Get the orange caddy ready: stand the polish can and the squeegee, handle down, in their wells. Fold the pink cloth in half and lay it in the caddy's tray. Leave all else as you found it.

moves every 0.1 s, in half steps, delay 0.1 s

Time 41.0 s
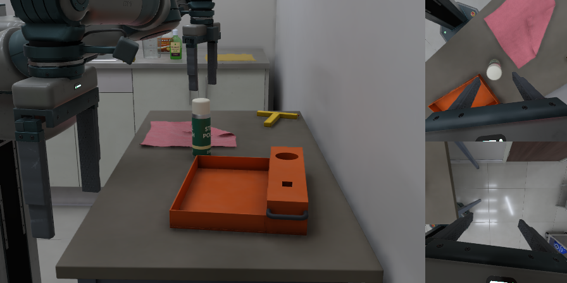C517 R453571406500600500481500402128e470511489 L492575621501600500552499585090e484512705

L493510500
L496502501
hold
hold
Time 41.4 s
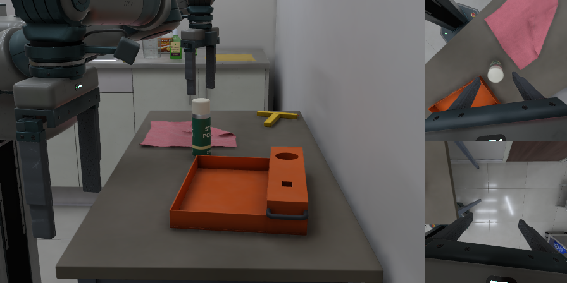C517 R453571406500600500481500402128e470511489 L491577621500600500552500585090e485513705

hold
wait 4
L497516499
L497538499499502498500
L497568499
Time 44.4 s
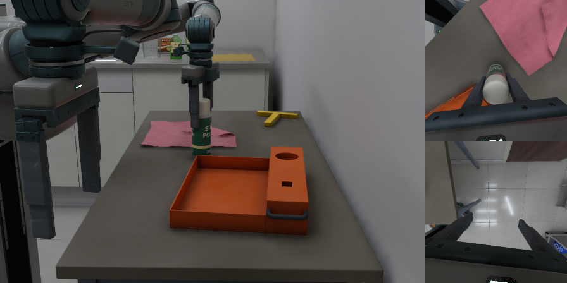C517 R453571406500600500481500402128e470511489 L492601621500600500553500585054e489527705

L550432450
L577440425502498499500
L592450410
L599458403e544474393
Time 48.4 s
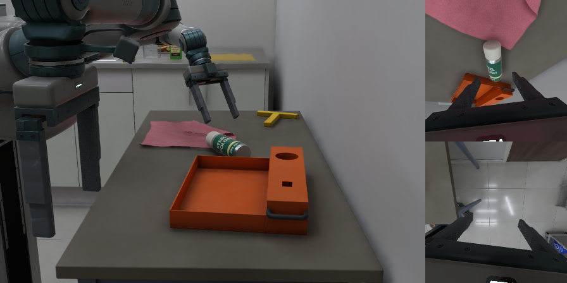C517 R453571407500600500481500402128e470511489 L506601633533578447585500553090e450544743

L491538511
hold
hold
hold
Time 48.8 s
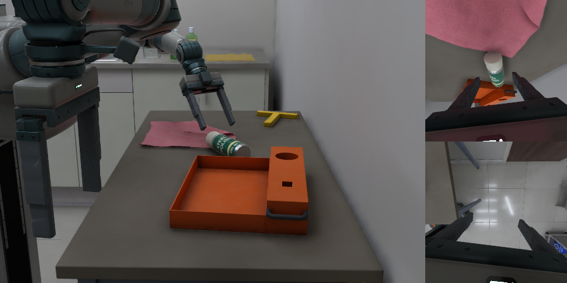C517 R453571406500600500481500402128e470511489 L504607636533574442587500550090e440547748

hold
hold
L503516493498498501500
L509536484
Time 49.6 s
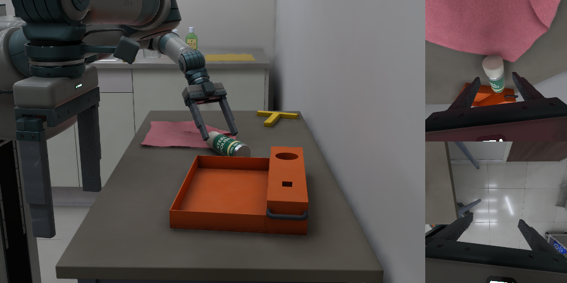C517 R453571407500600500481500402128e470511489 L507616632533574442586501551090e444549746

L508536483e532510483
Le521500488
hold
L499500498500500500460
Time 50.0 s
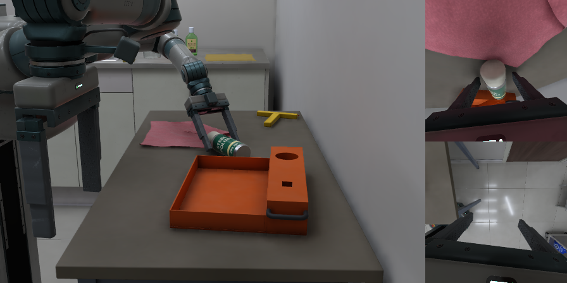C517 R453571407500600500481500402128e470511489 L508622629534574442586501551090e450551743

L497498499500500500460
L497498499500500500460
L497498499500500500460
L497500499502500499490
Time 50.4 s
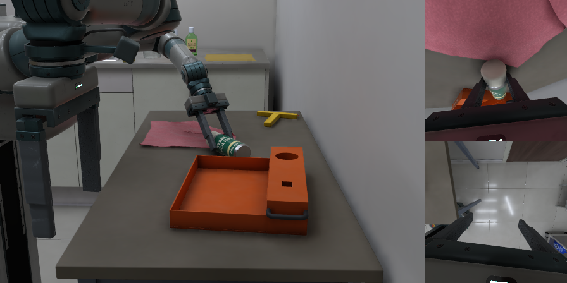C517 R453571407500600500481500402128e470511489 L508622629533574442586501551054e450551743

L497500499502500499490
L497500499500500500490
L497500499500500500500
hold
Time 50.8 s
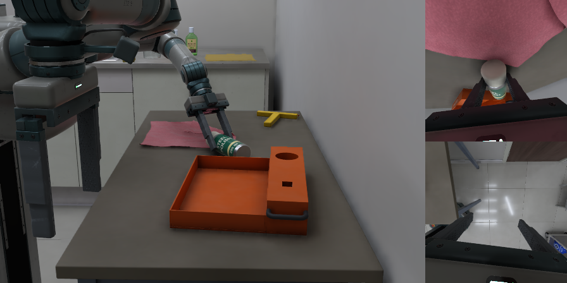C517 R453571406500600500481500402128e470511489 L508622629534574442586500551054e450551743

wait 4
L497474499
L499448498503502501500
L501420497511510505500
L500404493518520509500
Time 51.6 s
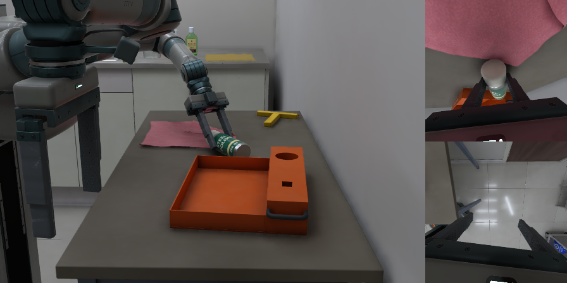C517 R453571407500600500481500402128e470511489 L508620629533575442586501551054e450550743

L498402489526528514500
L497400488532534515500
L497402488535536513500
L496402491537536512500
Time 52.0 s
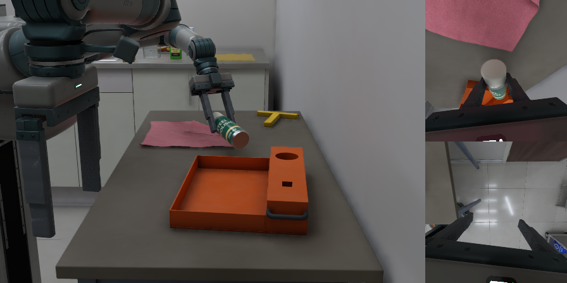C517 R453571407500600500481500402128e470511489 L508606628522583448591500540054e457544739

L496402491537536512500
L499402491537536509500e580420422
L503406486539536508500
L508414483539536505500
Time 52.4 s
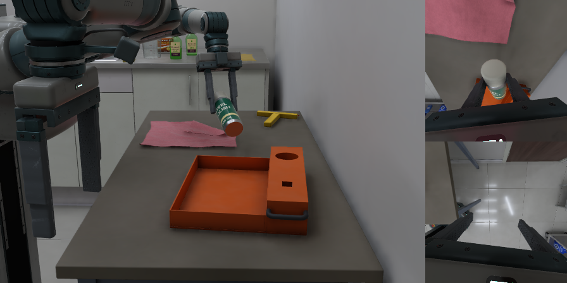C517 R453571407500600500481500402128e470511489 L508592627508592463597500522054e468534730

L512426475538536503500
L518436469540536502500
L524450460539536501500
L531460453539536498500
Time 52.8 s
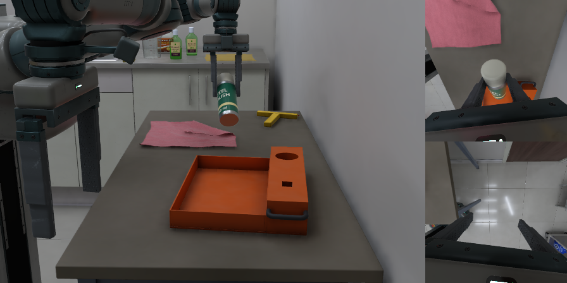C517 R453571406500600500481500402128e470511489 L510581624500598482600500503054e480522716

L537474444538536496500
L542482436539536493500
L544490430538536492500e556458350
L548492427538536489500
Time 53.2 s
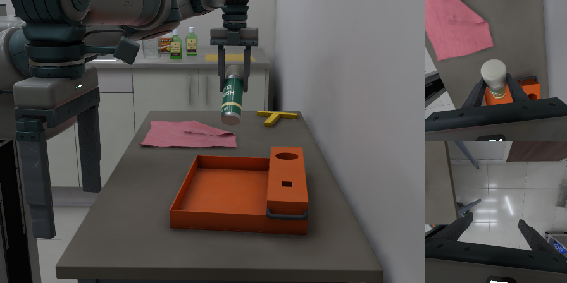C517 R453571406500600500481500402128e470511489 L516576616500600503599501484054e491514696

L551494425537536487500
L551494425536536486500
L553494424535536484500e521472351
L553494424534536482500e507458351
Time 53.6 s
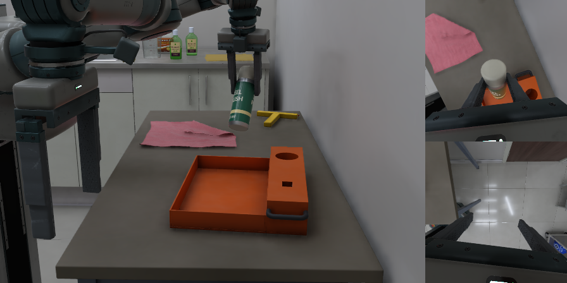C517 R453571406500600500481500402128e470511489 L523575605508597522594501466054e497508672

L554492426533536481500e499460354
L554490423533536478500e495472359
L555490425533536478500e495488366
L556492422532536476500e493498370
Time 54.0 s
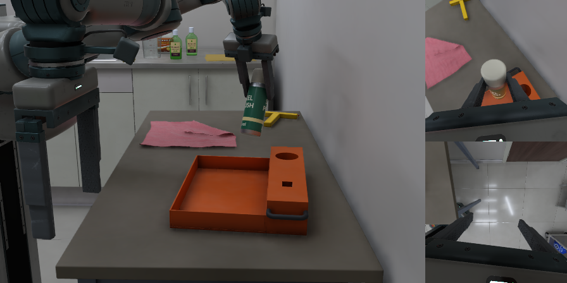C517 R453571406500600500481500402128e470511489 L532575593522590537586500449054e498502650

L558492421529536476500e489504380
L558494421528536474500e486508385
L556494422527536472500
L553496424524534472500
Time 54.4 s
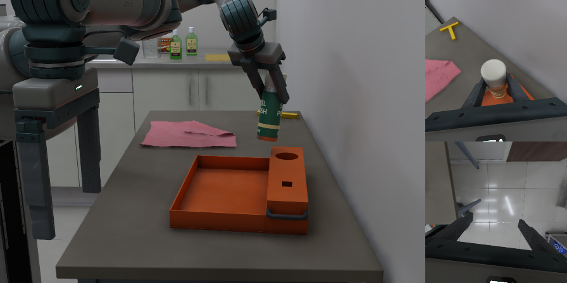C517 R453571406500600500481500402128e470511489 L541574580540580546575500434054e496502631

L539512440519526478500
L527526461512518485500
L514528481
hold
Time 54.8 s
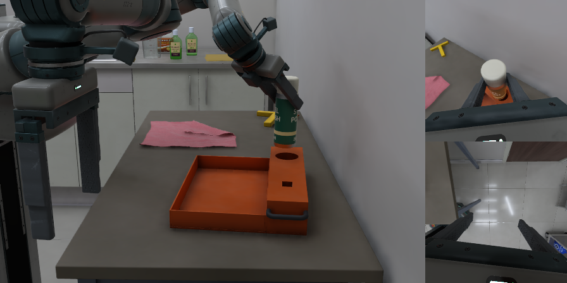C517 R453571406500600500481500402128e470511489 L548575570556568547564500423054e494504619

hold
hold
hold
hold
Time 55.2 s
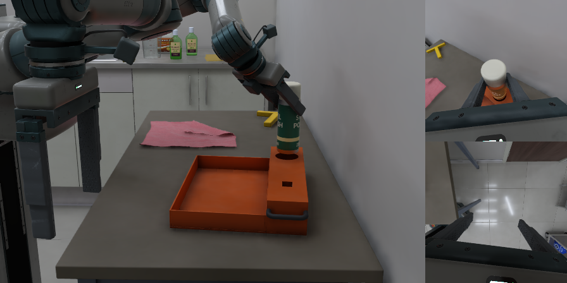C517 R453571406500600500481500402128e470511489 L549578569558567546562500422054e495506618

hold
L498498504
L497496507
hold
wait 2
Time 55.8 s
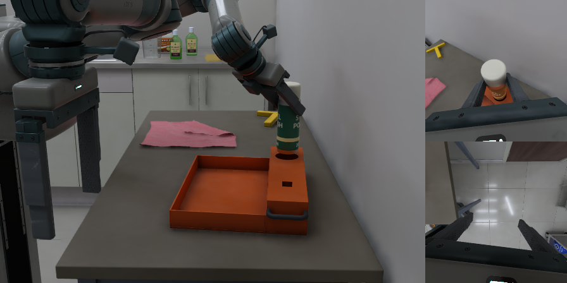C517 R453571406500600500481500402128e470511489 L549578569558567546562500422054e495506618

hold
L497508499
L496518498
L496528498
L496532501
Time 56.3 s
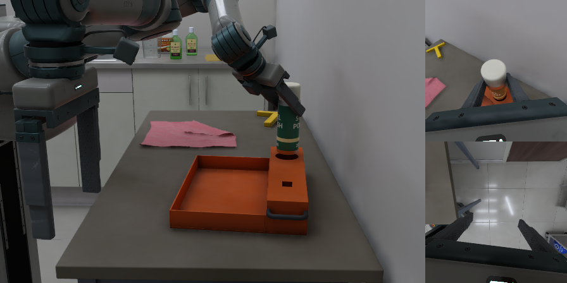C517 R453571406500600500481500402128e470511489 L549579569558567546562500422054e495506618

L497544502
L497558502e509536489
L497572502e511544483
L498578501e511548483
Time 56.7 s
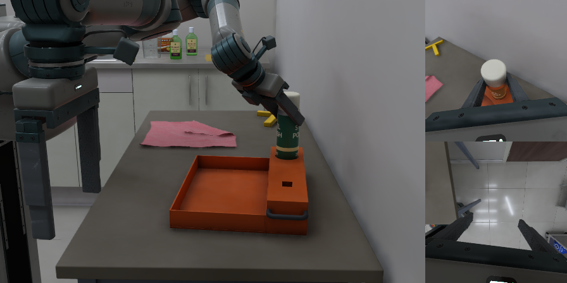C517 R453571406500600500481500402128e470511489 L549585569558567546563500422054e496510617

L498566501
L497550502
L497528502
hold
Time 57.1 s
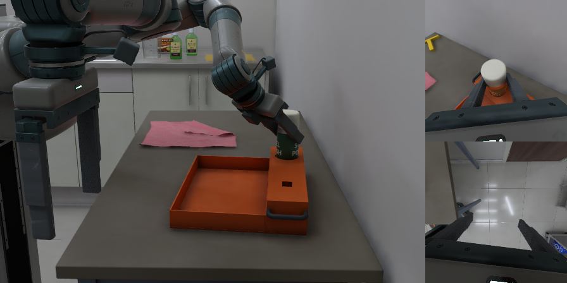C517 R453571406500600500481500402128e470511489 L549596569558567547563500422054e498516615

hold
hold
hold
L499498503499500498522
hold
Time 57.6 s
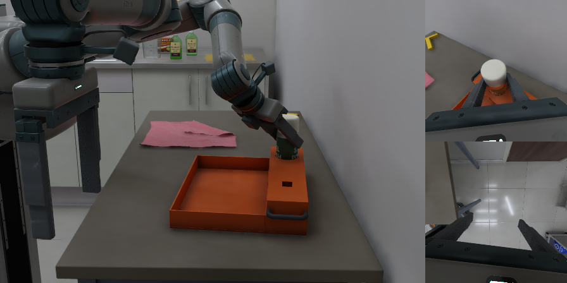C517 R453571406500600500481500402128e470511489 L549598569558567546563500422054e498518614

hold
hold
L496496501
L482482491
L467462479
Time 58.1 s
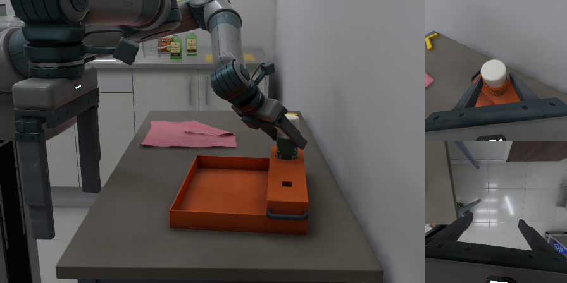C517 R453571406500600500481500402128e470511489 L549598569558567546562499422076e498518615

L447434463499500503500
L433414458496500505500
L438404469487498516500e481442508
L451402492479496526500
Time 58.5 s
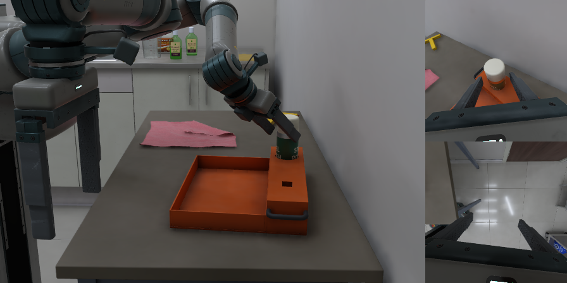C517 R453571406500600500481500402128e470511489 L543591564558568546562500422076e496513612

L472408516471494536500
L484414530466494539500
L491418537465494541500
L492420539465494541500
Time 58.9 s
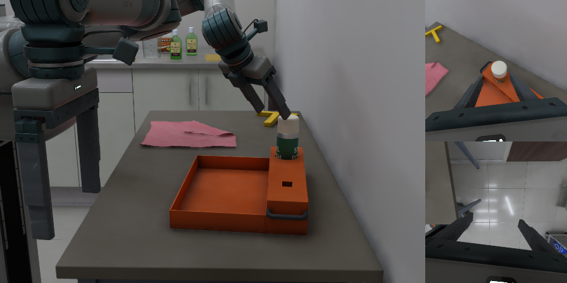C517 R453571406500600500481500402128e470511489 L537577564545581538564500423076e495504621

L493420543465494541500
L494420549465494538486e509492597
L499424570465492538500e507494608
L503430594467490534500e503500620
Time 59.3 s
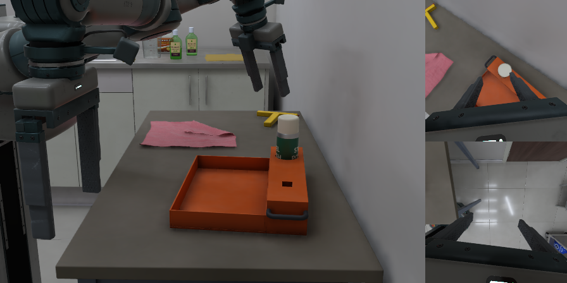C517 R453571406500600500481500402128e470511489 L536565570526594523567500426069e497502637

L508446620471488529500e501508631
L512460636477488523500e496514635
L516476646484488516500e491518634
L517486652491490511500e486520627
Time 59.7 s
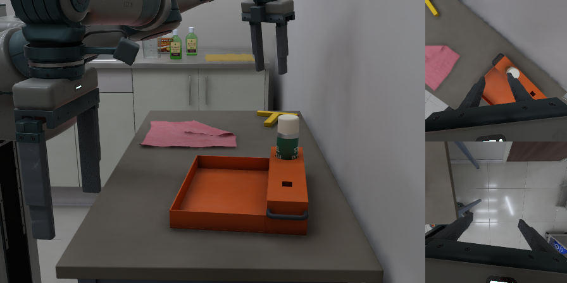C517 R453571406500600500481500402128e470511489 L537556585509599508571499429062e497502657

L518494654493490507500e483526622
L518498656494490506500e477524616
L519500655496488505500e472524610
L519500655496488505500e471524601
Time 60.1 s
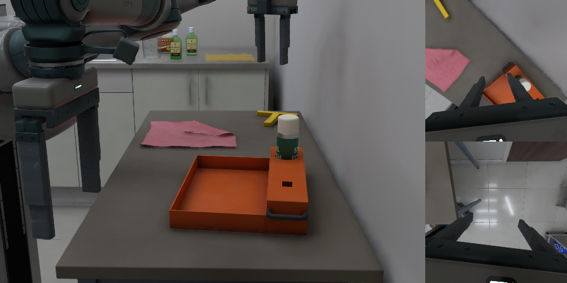C517 R453571406500600500481500402128e470511489 L540554608504600503575499433062e495505678

L519500655496490505500e467528599
L519500655496490505500e466528593
L519500655495490503500e466526585
L519498655495488503500e466522575
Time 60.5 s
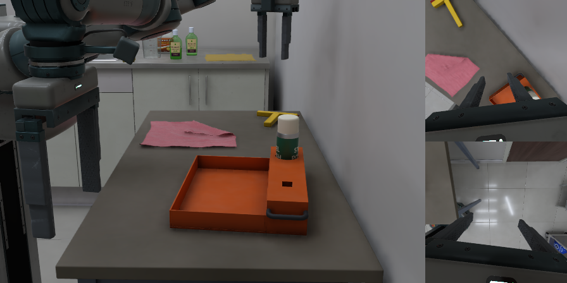C517 R453571406500600500481500402128e470511489 L544555631501600500578499438062e489508694

L518498654495488503500e466524571
L518498654495490503500e467522563
L520498653495490503500e469522554
L520500653495490503500e473520547
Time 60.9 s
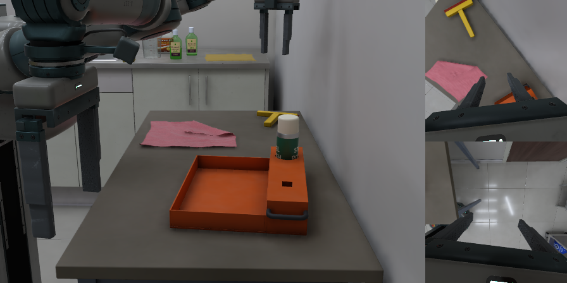C517 R453571406500600500481500402128e470511489 L548555655499600497582499443062e483512707

L520502653495488503500e476518540
L520506653495488503500e481518532
L518520649495488503500e487522528
L517534645495488503500e491526523
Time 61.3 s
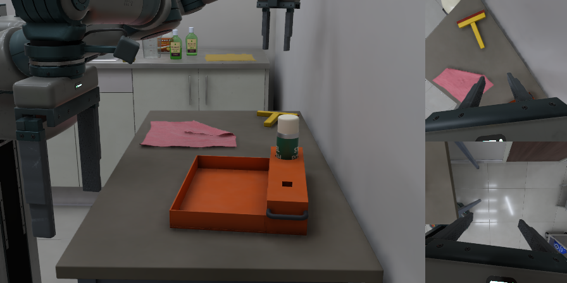C517 R453571406500600500481500402128e470511489 L551555678497600494585499447062e479515714

L517554638495488503500e496534519
L517574630495488503500e498538516
L516592617493488504500
L512606605492488503500
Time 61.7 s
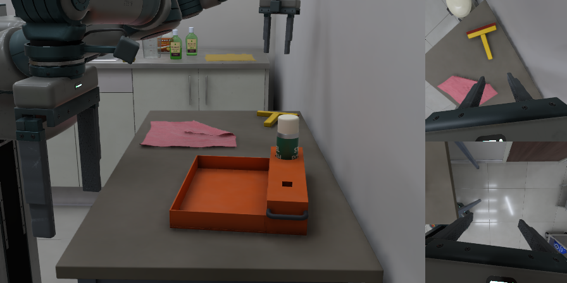C517 R453571407500600500481500402128e470511489 L554562699495599490588500453062e477519718

L509618590494488502500
L509628578494490502500
L507632572494490502500
L507634568494490502500
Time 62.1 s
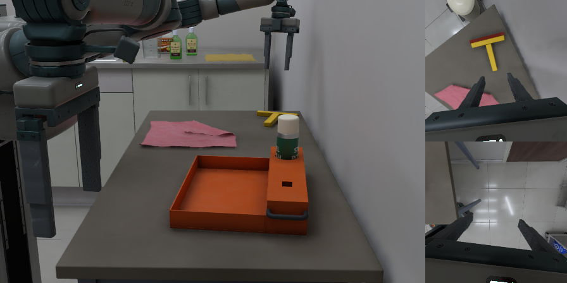C517 R453571407500600500481500402128e470511489 L557579715494599485591500458062e477528721

L508634562494490502500e527562482
L506630556496490501500e529560478
L504612538
L501588523500496500500
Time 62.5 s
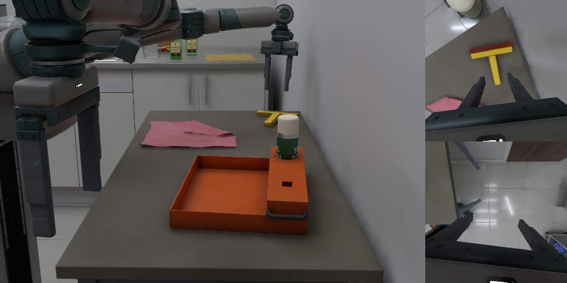C517 R453571407500600500481500402128e470511489 L559600725493598481593500463062e480538720

L497554509500498500500
hold
hold
hold
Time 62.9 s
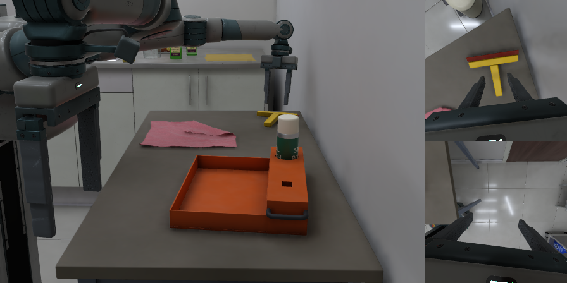C517 R453571407500600500481500402128e470511489 L559612728493598480594500465062e481543718

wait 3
L498496497
L496496493
hold
L496496493
